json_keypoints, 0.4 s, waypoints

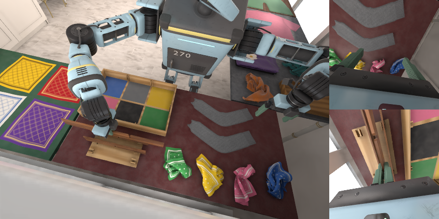R 578 -282 145, 0 1 -100, -100 0 0, 4. L 374 396 260, -1 1 -100, -1 100 1, 110. Base. Camera 785 -43 793, -51 -4 -86, -22 97 9
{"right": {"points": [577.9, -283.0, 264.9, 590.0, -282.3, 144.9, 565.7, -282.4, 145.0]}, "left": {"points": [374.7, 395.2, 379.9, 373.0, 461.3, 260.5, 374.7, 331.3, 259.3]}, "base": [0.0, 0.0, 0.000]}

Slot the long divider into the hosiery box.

{"right": {"points": [423.7, -288.0, 263.9, 434.0, -287.3, 143.9, 414.0, -287.4, 143.9]}, "left": {"points": [374.5, 395.2, 380.2, 372.9, 461.3, 260.8, 374.6, 331.3, 259.6]}, "base": [0.1, 0.0, 0.000]}
